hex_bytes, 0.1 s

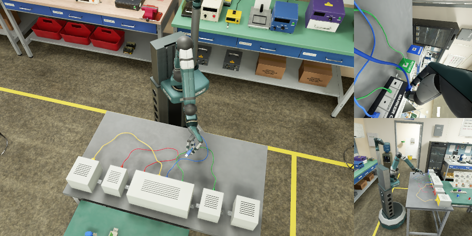R 78 1355 814, -48 56 -68, 82 0 -57, 3, tips 15 33 124, 16 58 126, 7 45 63. Base. Camera 2369, 0 79 61, 100 0 0

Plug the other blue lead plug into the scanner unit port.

7468DF7957BE7EE7E9FFF800800800800800800800800800800800800
